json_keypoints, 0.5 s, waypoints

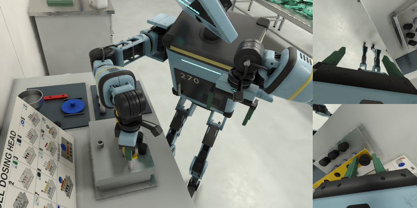R 570 -49 984, 0 1 -100, 90 43 0, 41. L 361 176 1122, -1 0 -100, 0 -100 0, 110. Base. Camera 964 227 1612, -67 -34 -65, -51 85 8
{"right": {"points": [570.4, -50.8, 1103.7, 542.3, -62.4, 983.7, 597.4, -36.2, 983.8]}, "left": {"points": [362.1, 175.5, 1242.1, 361.2, 110.6, 1122.0, 361.0, 240.6, 1122.2]}, "base": [0.0, 0.0, 0.000]}

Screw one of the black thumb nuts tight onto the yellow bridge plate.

{"right": {"points": [569.3, -51.4, 1103.6, 569.6, -80.1, 983.2, 569.9, -19.1, 984.1]}, "left": {"points": [362.3, 175.3, 1242.1, 361.3, 110.5, 1122.0, 361.2, 240.5, 1122.2]}, "base": [-0.1, 0.1, 0.000]}
